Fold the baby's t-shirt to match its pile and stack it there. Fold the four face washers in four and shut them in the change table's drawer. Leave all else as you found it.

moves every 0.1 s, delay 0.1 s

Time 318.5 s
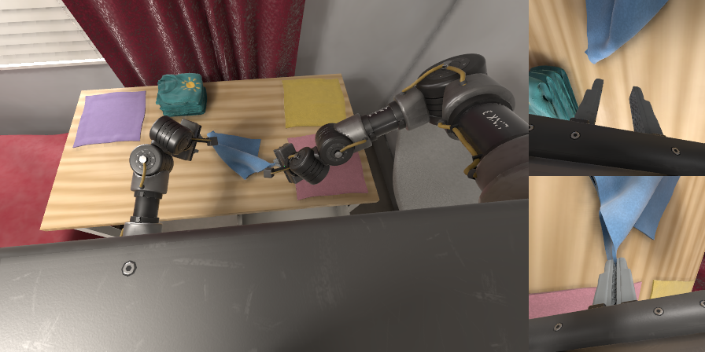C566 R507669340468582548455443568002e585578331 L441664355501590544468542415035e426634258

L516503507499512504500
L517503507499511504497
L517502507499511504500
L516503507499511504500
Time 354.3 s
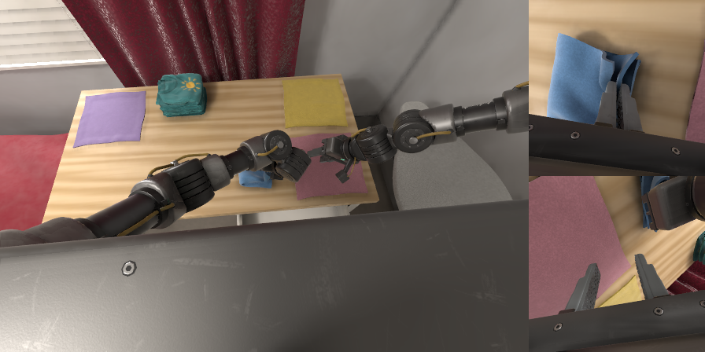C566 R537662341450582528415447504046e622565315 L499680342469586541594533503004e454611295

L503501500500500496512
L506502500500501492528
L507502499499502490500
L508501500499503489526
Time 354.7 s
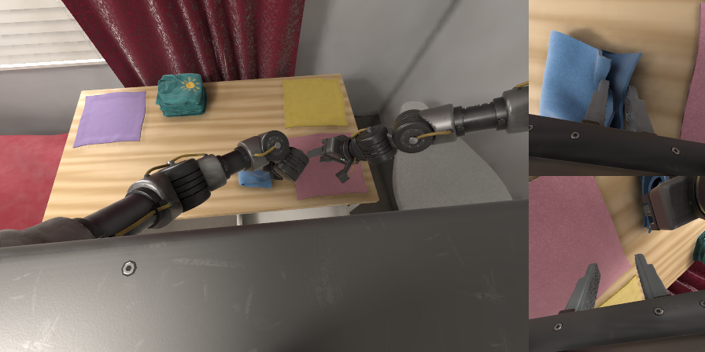C566 R537662341450582528415447504046e622565315 L500681342475588541596526502029e452611295

L509500500499503488500e482499506
L509499500500503488500e482498506
L507499499500502492500
L503499499
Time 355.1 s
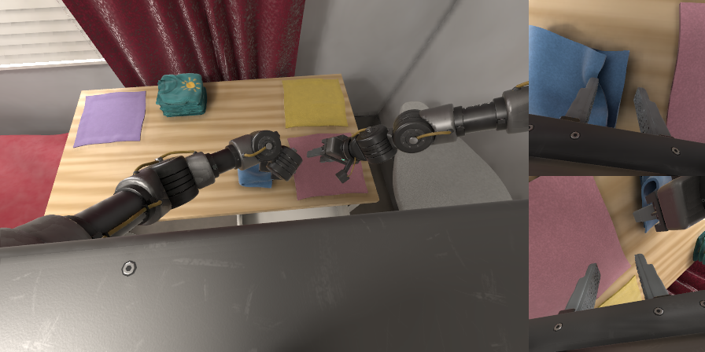C566 R537662341450582528415447504046e622565315 L504681342490591541599511498048e445611297

L501490500499500497500
L500480500499501496500
L500472500500501493500
L496470499500502492500
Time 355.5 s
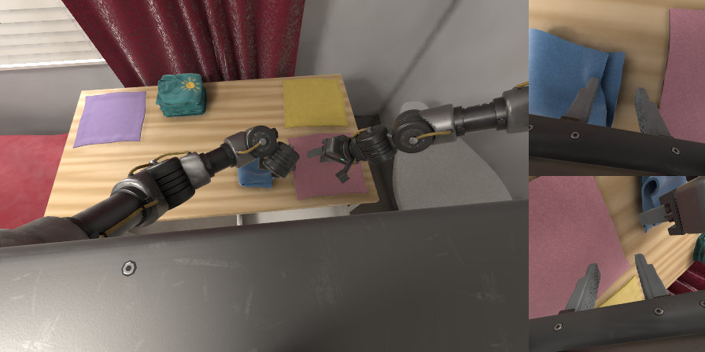C566 R537662341450582528415447504046e622565315 L504676342496591541600506497048e443612297

L481475500501505495500e483516483
L465482499502508500496e478523473
L455488499503509502500e474526465
L453489499504510503494e476524462
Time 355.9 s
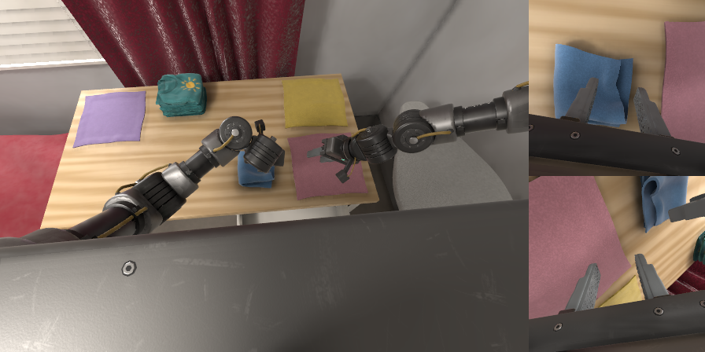C566 R537662341450582528415447504046e622565315 L495666341504591542599501489048e436619289

L452490499504510503500e478521463
L452492500504510503500e479518464
L452494501504509503500e475514468
L453496501504510503500e474510471
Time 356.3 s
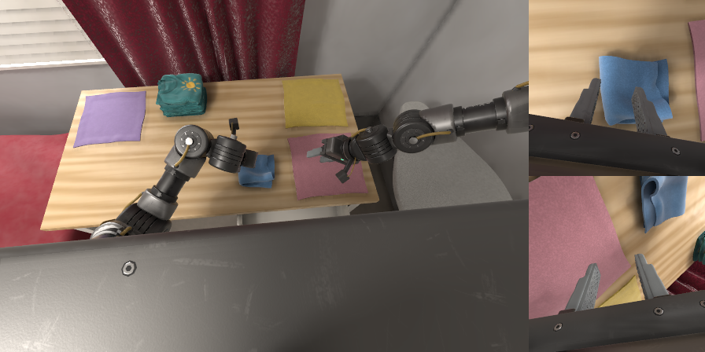C566 R537662341450582528415447504046e622565315 L476662341507589546597505475042e427627275

L461498500502510504500e483506478
L469499500501509505497e494505484
L475499501501509506500e501504489
L476500502501509507496e504504491
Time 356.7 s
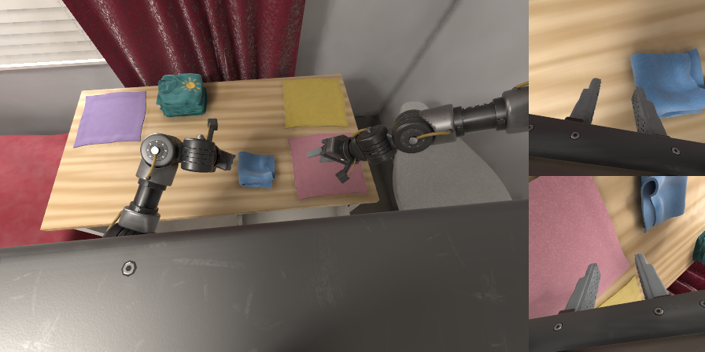C566 R537662341450582528415447504046e623566315 L462662342509588547592511463042e421631265

L476501502501509507500e505504491
L475500502501509507500e510504489
L475499502501509506500e514505488
L475500501501509506500e516503488
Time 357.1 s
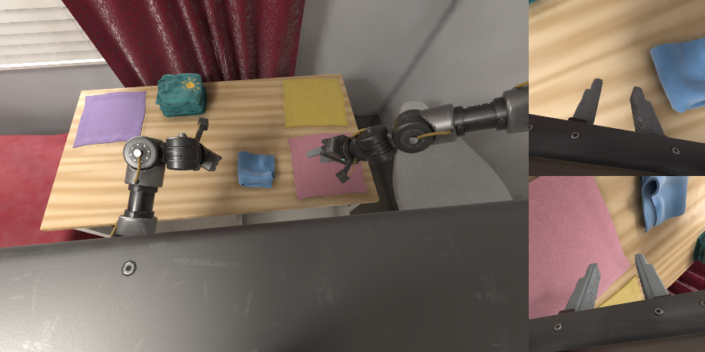C566 R537662341450582528415447504046e622565315 L452662342507588547585519451038e423632261

L475500502501509506500e514503492
L475500502501509507497e514501494
R500500500 L474499503501509507500e513500497
L474499503501509506500e513500499
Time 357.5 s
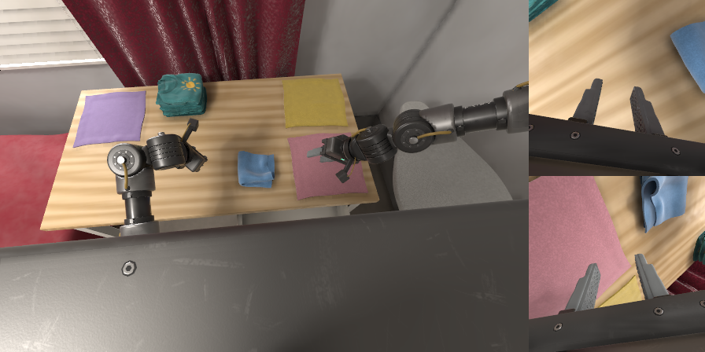C566 R537661341450582528415447504046e622565315 L442662343506588547576527441036e429634258

L474499502500509506500e511500502
L475500502500509507500e510499503
L474499503501509507500e507499504
L476500503501508506500e505499504
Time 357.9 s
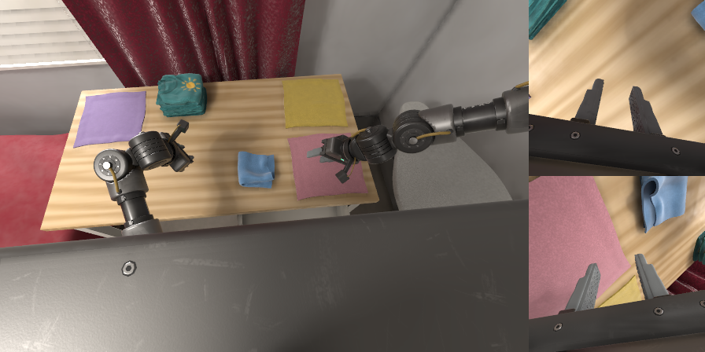C566 R537662341450582528415447504046e622565315 L431662344505588547565533432035e434633258

L484499502501505504500e503499503
L493500500500502502500e501499501
hold
hold
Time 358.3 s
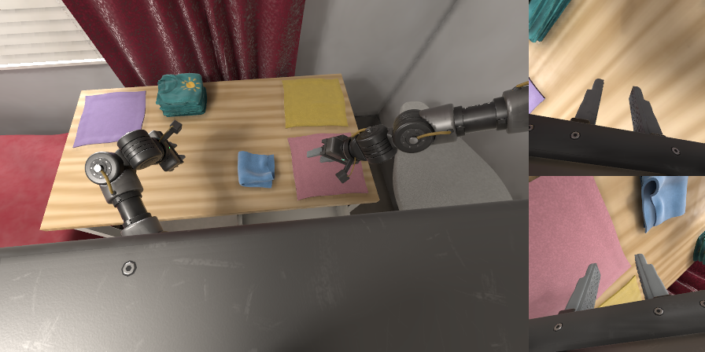C566 R537662341450582528415447504046e622565315 L426662345504588547559536428035e436633260

hold
hold
R497501498500499501500
R493502495
R487503492499498502500e497510499
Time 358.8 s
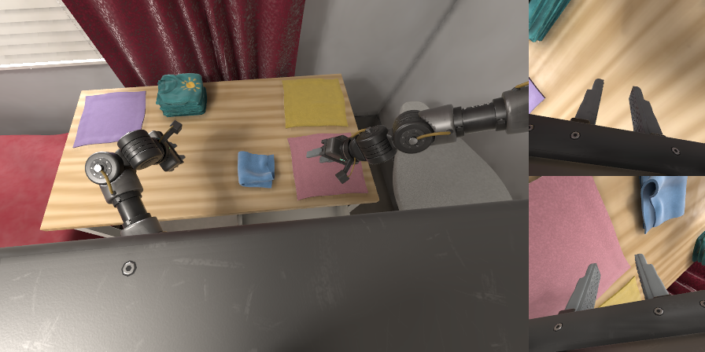C566 R537662340449582528416446503046e622566315 L426662345504588547559536428035e435633259

R482504488498497503500e495514499
R477505484498496505500e494517498
R472505481498495506500e492520498
R468506477498494507500e491525496
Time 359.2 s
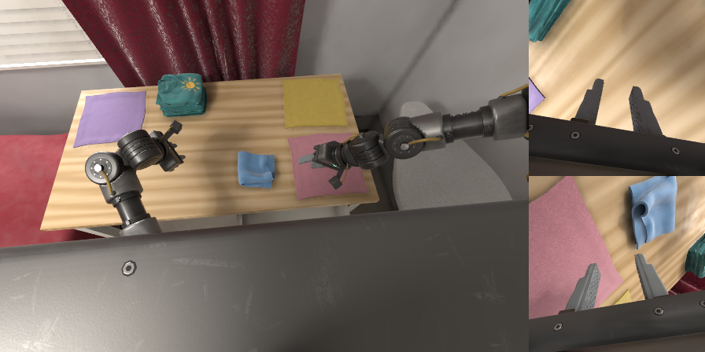C566 R529664335444580524418442501046e620571315 L426662345504588547559536428035e435633259

R463505474498494508500e490529494
R459504471498494509500e488532492
R457502468497495511500e487534489
R454500465497495512500e486537486
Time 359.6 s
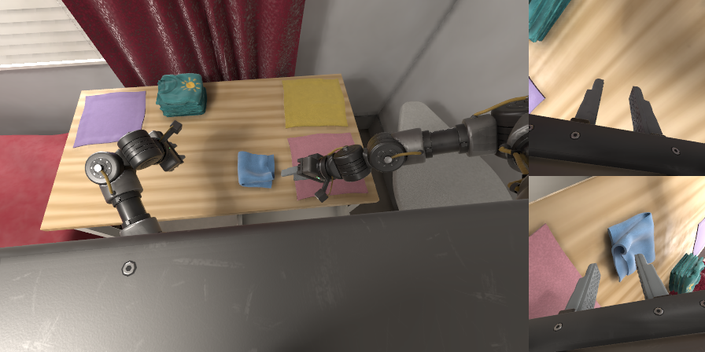C566 R514666324434573516425433496046e616582313 L426662345504588547559536428035e435633259

R453497463497496513500e486540481
R452494462497497514500e485542477
R453491463497498515500e484543472 L501499500
R453488463496499516500e483544466
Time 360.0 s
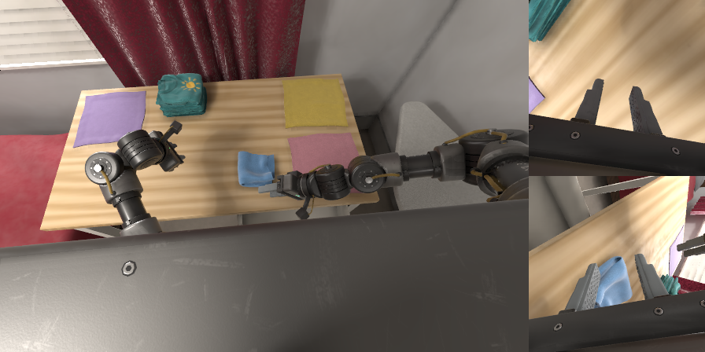C566 R495664309421561509439421496046e610597306 L426662345504588547559536428035e435633259

R456486466496501516500e483542461
R459484469497503516500e482541456
R462482473497506515500e482539450
R467481478496508514500e482536446
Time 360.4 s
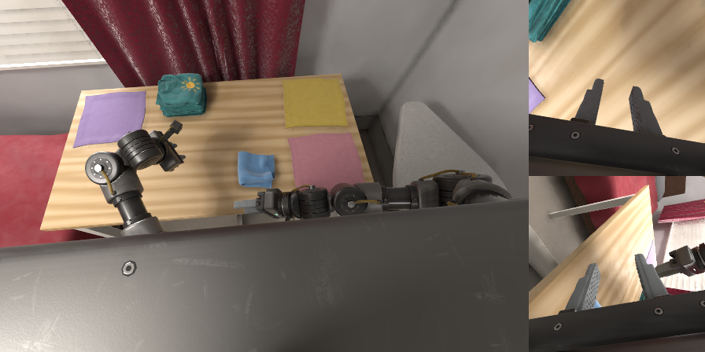C566 R477658296410542508458409501046e603614291 L426662345504588547559536428035e436633260

R473482482496510514500e482532441
R479484487496511513500e482527437 L500500500
R486487491496513511500e482522434
R492491496496515509500e482516433
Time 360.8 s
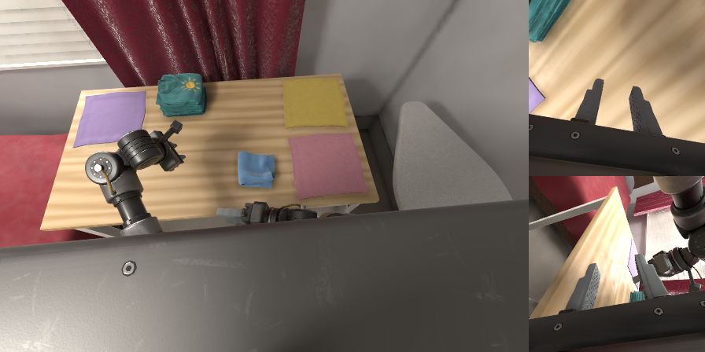C566 R467652289405526519476404512046e595628268 L426662345503588547559536428035e435633259

R499495499496517507500e482511432
R505500503497519506500e482506431
R512504505497520505500e481501431
R519509507497520502500e481495434
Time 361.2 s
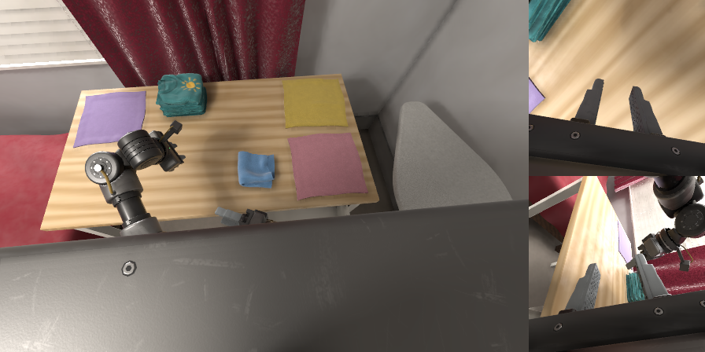C566 R467650290410519540489403521046e589632241 L426662345504588547559536428035e435633259

R525512507498521500500e481490436
R531517505498522498500e481487439
R536521502498522496500e481484443
R540523499498521494500e481481447
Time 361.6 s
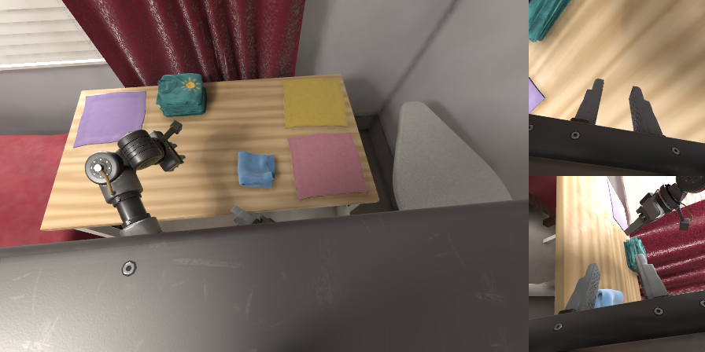C566 R478656292426521563495404526046e582629216 L426662345504588547559536428035e435633259

R542523495498520492500e482479451
R542523490498517491500e484478457
R540522487498515491500e485478463
R538520486498514491500e486479468
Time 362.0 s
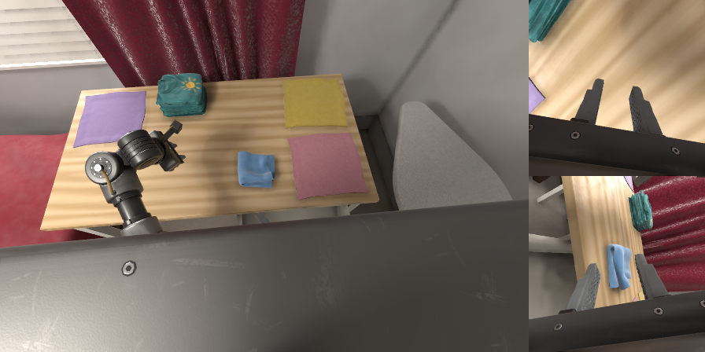C566 R495665289447530579492405530046e575621196 L426662345504588547559536428035e436633260

R535518485498512491500e487481473
R530514485498510492500e490483477
R525511486498508493500e491486482
R519508489498506494500e493489487
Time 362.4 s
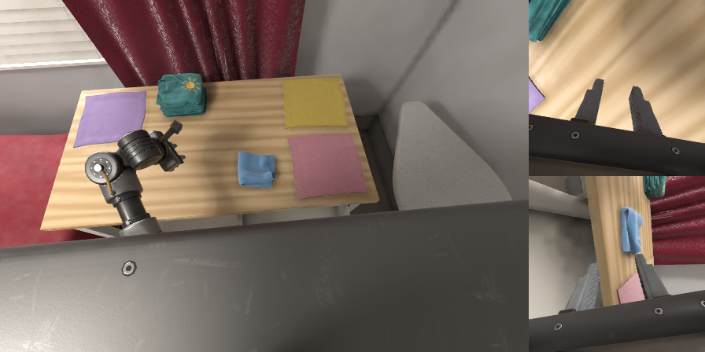C566 R508672283463537585486407535046e570613185 L426662345504588547559536428035e435633259

R514506492498504496500e495492491
R506503496
R502501499
hold
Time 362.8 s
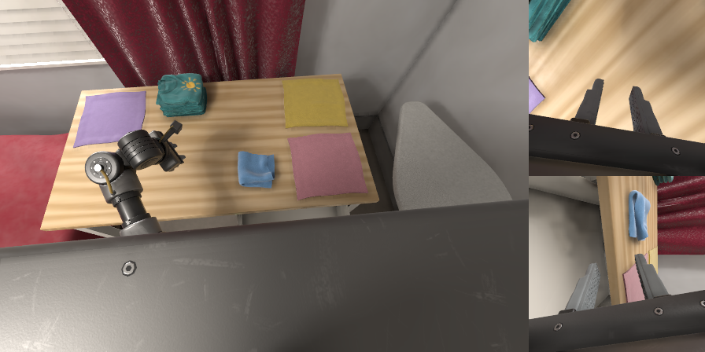C566 R513674280469541586483409537046e569610181 L426662345504588547559536428035e435633259

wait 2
L502498502
L504495506502501500500
L508490511504503499500
L512486515505504499500
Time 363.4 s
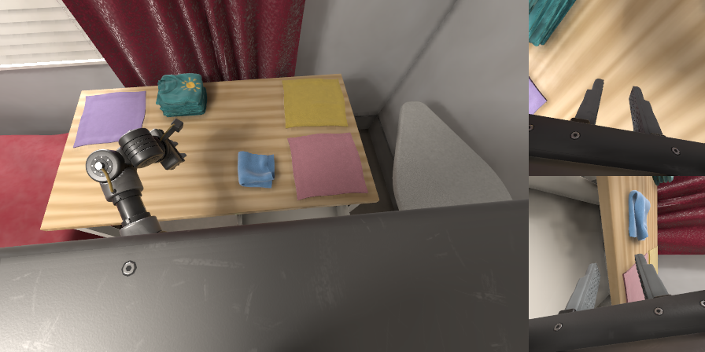C566 R513674280469541586483409537046e569610181 L427661347504587549558538428035e434633260

L518480519506505498500e497497512
L522476522508506499500e490496513
L527473523509508498500e487496514
L532472523509510497500e485495515
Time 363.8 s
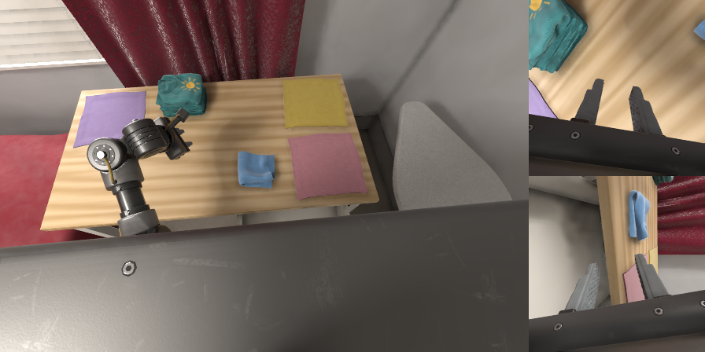C566 R513674280469541586483409537046e569610181 L435652354509582556554543428035e432632264

L537469521509511497500e483492517
L543468518509512496500e481491518
L549469514508513496500e481491519
L554471509507514495500e481489521
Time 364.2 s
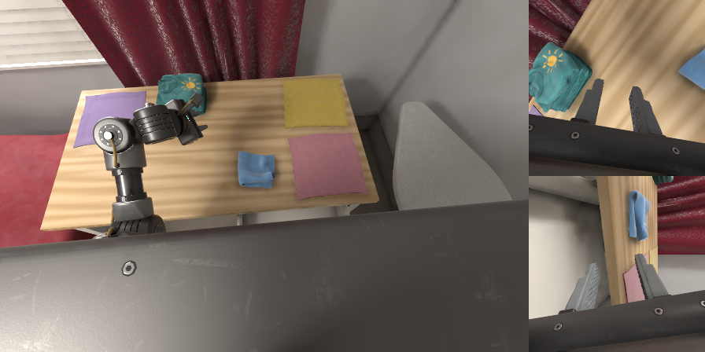C566 R513674280469541586483409537046e569610181 L450640362522574563545550426035e426629270

L559474503505514493500e483487523
L563478498502513491500e486486525
L567481493499511489500e490484527
L571483488496510488500e495481530
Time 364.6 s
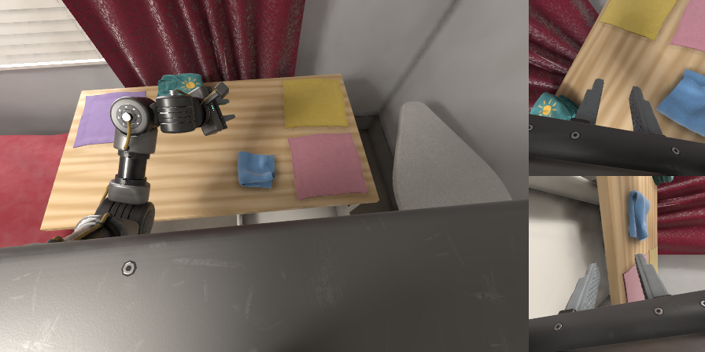C566 R513674280469541586483409537046e569610181 L474630364540568562536551422035e419624280

L572487483493508488500e499479531
L571490479491506488500e503477532
L567496475488504489500e504475532
L560502471486503491500e505473532
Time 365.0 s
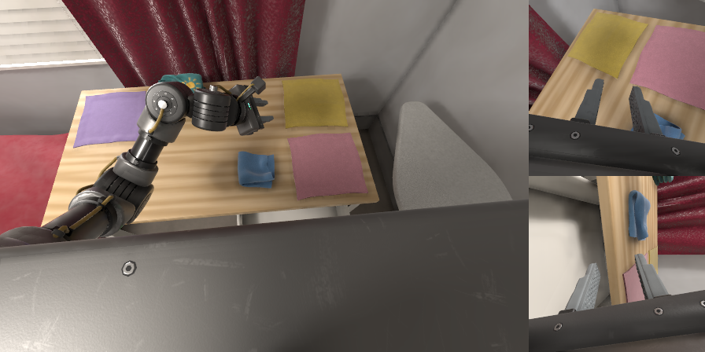C566 R513674280469541586483409537046e569610181 L502626357556566551535537414035e419616292

L551509470486502493500e505472530
L542516469485501496500e505472529
L532522470485499498500e505470527
L521527472485497500500e504469525
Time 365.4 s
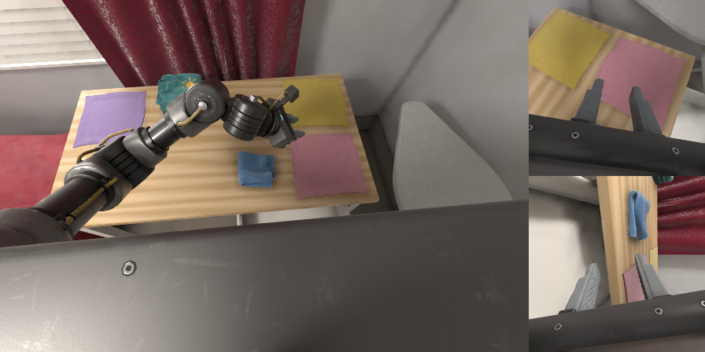C566 R513674280469541586483409537046e569610181 L522630345562570537536517408035e421605304

L511531475485496502500e503469524
L501534479485494504500e503469522
L492535485487493505500e503469520
L484536490488491506500e502469518
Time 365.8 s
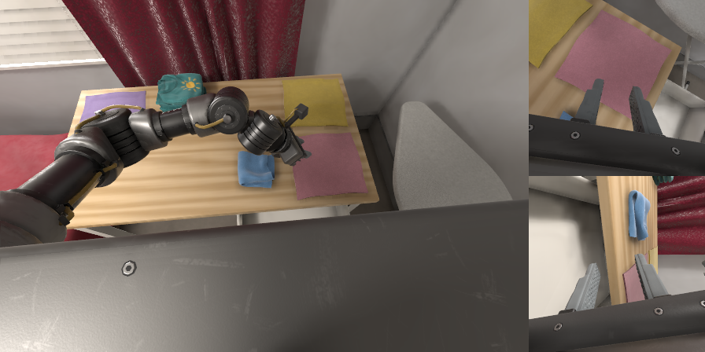C566 R513674280469541586483409537046e569610181 L525643335557578527543500410035e423593313

L477536495489490507500e501470516
L472533500491490507500e501471514
L468530505492490507500e501472513
L465526507493489507500e501474511
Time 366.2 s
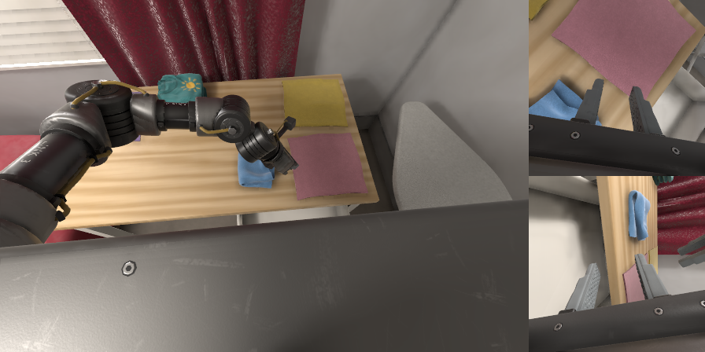C566 R513674280469541586483409537046e569610181 L516657334546586522555492417035e423582320

L464522510495489507500e501477509
L465519511496489506500e501478508
L466516512497490506500e501479507
L468512512498491505500e502481506
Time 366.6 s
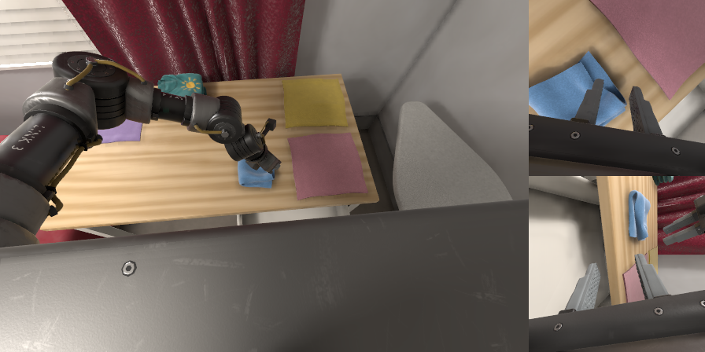C566 R513674280469541586483409537046e569610181 L502666338535591522568492427035e423572324

L472509511498493505500e500485504
L476507509499494504500e499489503
L482504508499495503500e501489503
L486503505499496502500e501493502
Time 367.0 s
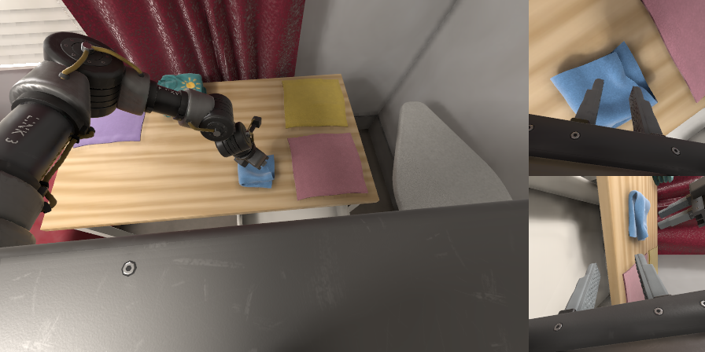C566 R513674280469541586483409537046e569610181 L491670342527593524575495434035e423566325

L493501504e500496501
L497501501
hold
hold
hold
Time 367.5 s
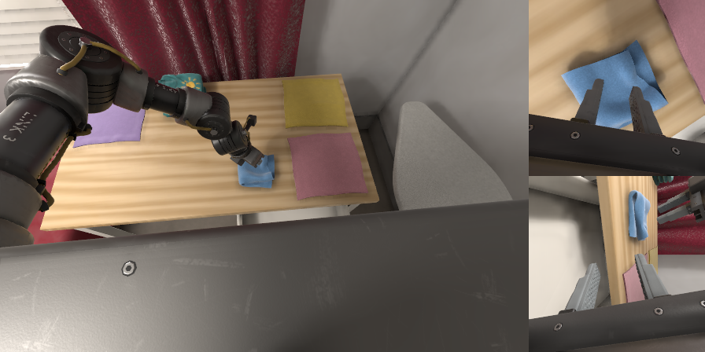C566 R513674280469541586483409537046e569610181 L488670343525594523577495436035e423564326

hold
hold
L501500499
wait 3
L499507500500507500489e496507498
L498515500500514500480e491516495
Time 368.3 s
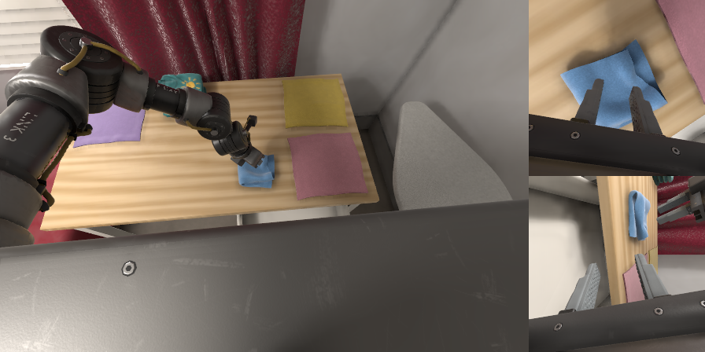C566 R513674280469541586483409537046e569610181 L489670343525594523577495436035e423564326

L497519499500518500500e489521493
L497517499501517500500e491519493
L498516500501512500500e495515494
L500514500
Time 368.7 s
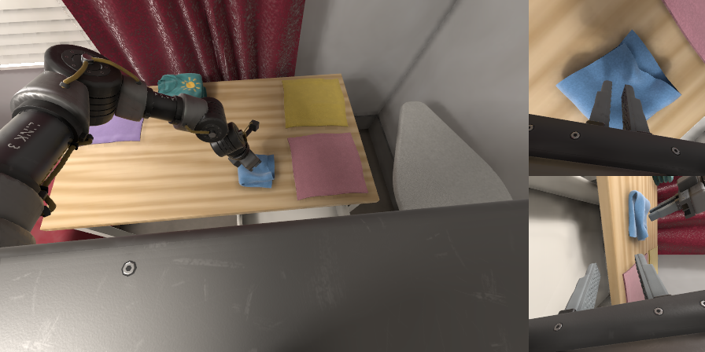C566 R513674280469541586483409537046e569610181 L488677343529594518562495421015e420571324

L501513499
L501510500e500512496
L500507500
L500503500499500500512
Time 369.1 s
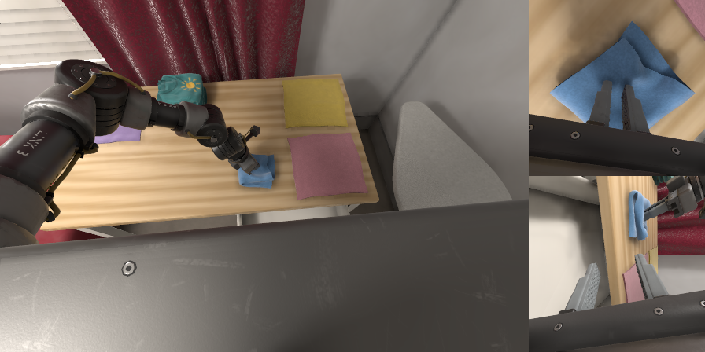C566 R513674280469541586483409537046e568610181 L488682343530594517558496419015e420575322

L501501498498500499500
L503500495498500499525
L504501494
L504501494501499501516
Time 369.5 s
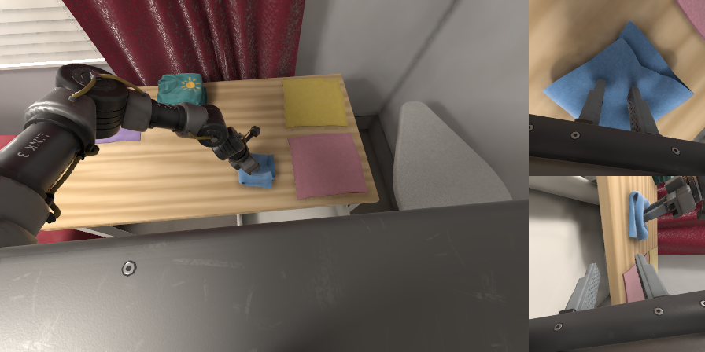C566 R513674280469541586483409537046e569610181 L488682342531594515558494419037e420576322

L505501493
R500500500 L504501493501500501514
L505501492501500501500
L504501493501500501512
